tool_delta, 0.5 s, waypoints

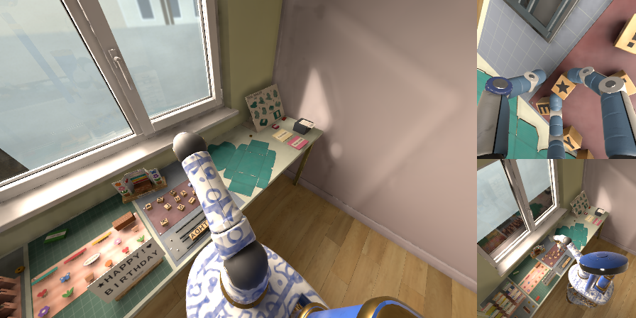R -171 738 515, 35 90 -26, -71 43 55, 34, tips 0 -24 147, 22 12 147, -22 12 147. Base. Head -46 44. Camera 1537, 0 69 72, 100 0 0

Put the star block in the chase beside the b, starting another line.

R506479477500492484498t500500500i497503500m502502500 B500500500
